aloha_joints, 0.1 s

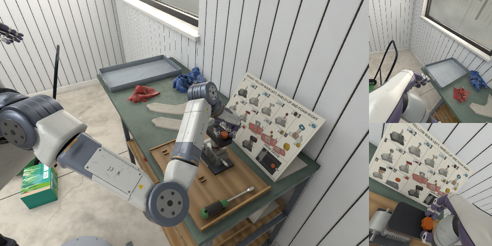R joints -14 58 35 107 34 -92 48, 405 -630 196, -1 1 -100, 53 -85 -1, 29, tips 15 24 124, 24 69 125, 6 68 125, -10 41 56, -22 42 51. L joints 47 71 -15 121 80 -73 85, 517 273 437, 25 -73 -64, -91 -41 11, 96, tips 15 12 123, 21 -106 124, 4 -106 125, -13 -107 122, -28 -104 102. Torso joints 789. Camera -219 -630 739, 75 18 -63, 23 -97 0
[0.823, 1.237, -0.259, 2.118, 1.392, -1.274, 1.485, 1.00, 0.015, 0.012, 0.123, 0.021, -0.106, 0.124, 0.004, -0.106, 0.125, -0.013, -0.107, 0.122, -0.028, -0.104, 0.102, -0.239, 1.005, 0.610, 1.866, 0.586, -1.598, 0.839, 0.30, 0.015, 0.024, 0.124, 0.024, 0.069, 0.125, 0.006, 0.068, 0.125, -0.010, 0.041, 0.056, -0.022, 0.042, 0.051, 0.789]

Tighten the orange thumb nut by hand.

[0.826, 1.233, -0.263, 2.116, 1.389, -1.277, 1.485, 1.00, 0.015, 0.012, 0.123, 0.021, -0.106, 0.124, 0.004, -0.106, 0.125, -0.013, -0.107, 0.122, -0.028, -0.104, 0.102, -0.347, 0.977, 0.788, 1.788, 0.922, -1.371, 0.205, 0.31, 0.015, 0.024, 0.124, 0.024, 0.069, 0.125, 0.006, 0.069, 0.125, -0.010, 0.040, 0.062, -0.021, 0.039, 0.055, 0.789]
